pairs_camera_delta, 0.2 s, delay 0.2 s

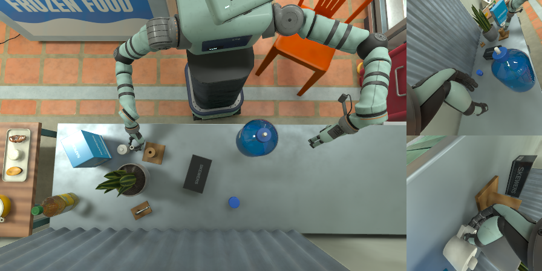R -352 56 1200, -58 59 57, 80 55 25, 14, tips 13 25 104, 18 53 105, 4 51 105. L 419 4 882, 1 12 99, 76 -65 7, 40, tips 13 -13 105, 18 -66 106, 4 -66 105. Base. Camera 1941, -1 -12 -99

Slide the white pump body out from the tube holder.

R: position x=-1 y=-5 z=+0 rotation rx=-0.2 ry=+0.1 rz=+2.8 grip=-14 thumb thumb_x=+1 thumb_y=+13 thumb_z=-4 index index_x=-1 index_y=-7 index_z=-2 middle middle_x=-1 middle_y=-5 middle_z=-2 | L: position x=+0 y=+0 z=+0 grip=+1 thumb thumb_x=+0 thumb_y=+0 thumb_z=+0 | base forward=+0 left=+0 turn_left=+0.0
